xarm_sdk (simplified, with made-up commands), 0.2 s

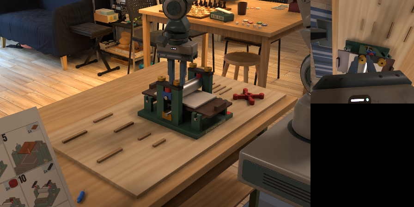R 472 78 174, 0 -1 -100, 96 28 0, 23. Base. Camera -226 935 615, 61 -67 -42, -74 -67 -2
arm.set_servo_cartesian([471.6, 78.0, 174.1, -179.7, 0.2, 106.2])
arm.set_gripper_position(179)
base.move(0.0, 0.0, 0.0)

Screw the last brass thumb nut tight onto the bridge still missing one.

arm.set_servo_cartesian([472.1, 77.3, 173.2, -179.6, 0.8, 77.2])
arm.set_gripper_position(0)
base.move(-0.1, 0.0, 0.0)
